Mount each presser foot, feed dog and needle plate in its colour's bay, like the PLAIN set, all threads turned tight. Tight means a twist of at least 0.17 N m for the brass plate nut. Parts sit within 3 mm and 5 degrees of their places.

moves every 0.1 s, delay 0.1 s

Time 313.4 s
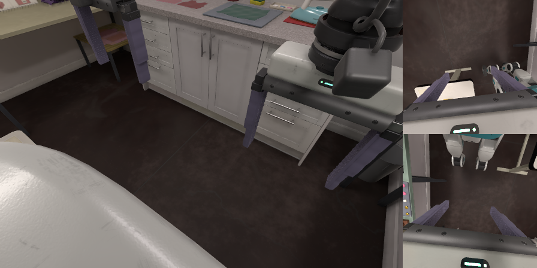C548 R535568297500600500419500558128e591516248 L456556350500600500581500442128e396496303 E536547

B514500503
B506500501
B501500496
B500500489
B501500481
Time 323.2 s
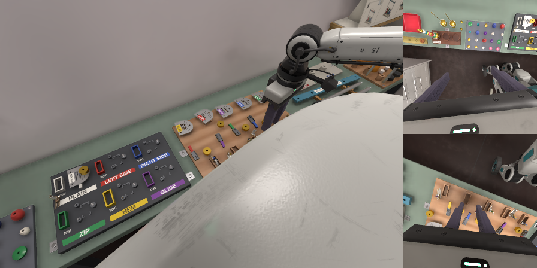C552 R552620350500600500427500432038e612533309 L372555214500600500574500567128e403495146 E458552

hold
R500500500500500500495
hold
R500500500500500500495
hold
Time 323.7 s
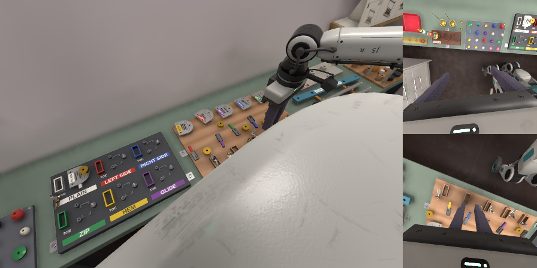C552 R552620350500600500427500432023e612533309 L372555214500600500574500567128e403495146 E458552

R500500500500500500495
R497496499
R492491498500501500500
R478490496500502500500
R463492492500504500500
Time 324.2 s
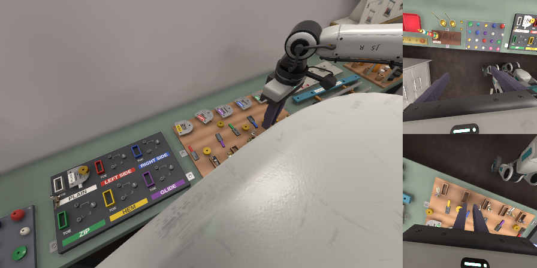C552 R549617350500600500426500433018e611533309 L372555214500600500574500567128e403495146 E458552

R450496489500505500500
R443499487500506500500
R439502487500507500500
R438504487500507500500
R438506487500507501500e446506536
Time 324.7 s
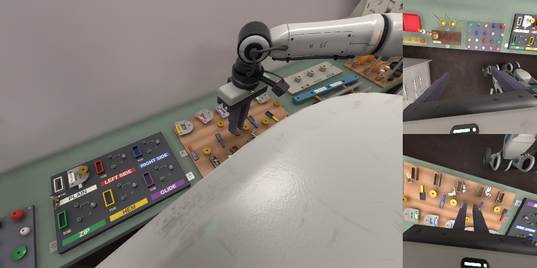C552 R520616343501600500419501441018e596537327 L372555214500600500574500567128e403495146 E458552

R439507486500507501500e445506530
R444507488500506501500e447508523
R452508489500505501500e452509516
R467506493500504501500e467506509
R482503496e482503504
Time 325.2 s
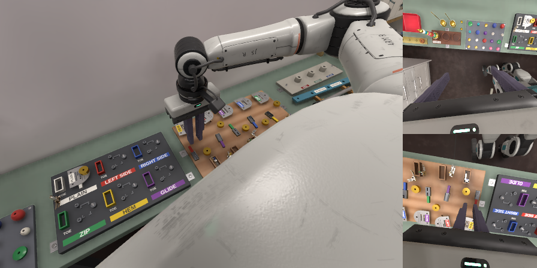C552 R491620337500600500413500451018e567541342 L372555214500600500574500567128e403495146 E458552

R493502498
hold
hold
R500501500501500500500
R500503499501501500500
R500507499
